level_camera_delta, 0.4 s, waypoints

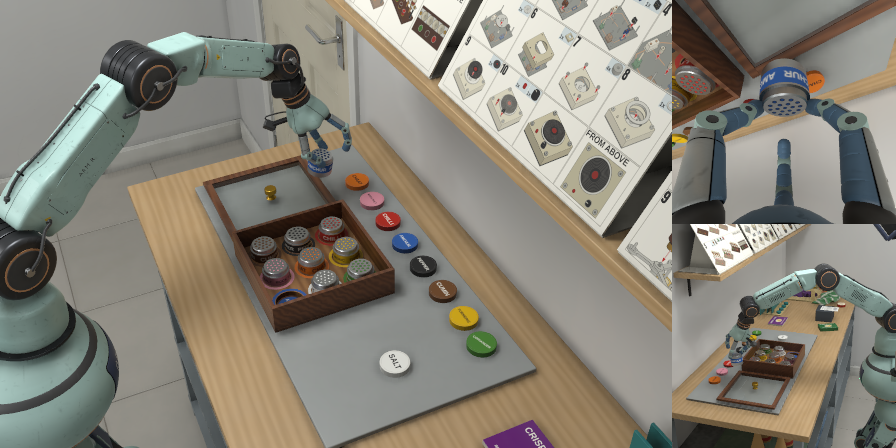R -65 1034 1557, 37 93 6, 51 -26 82, 56, tips 0 -34 148, 30 18 150, -34 20 147. Base. Camera 2052, -3 62 78, 100 5 0

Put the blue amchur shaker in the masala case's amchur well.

R487500442497534509485t500503499i497496499m500500500 B500500500
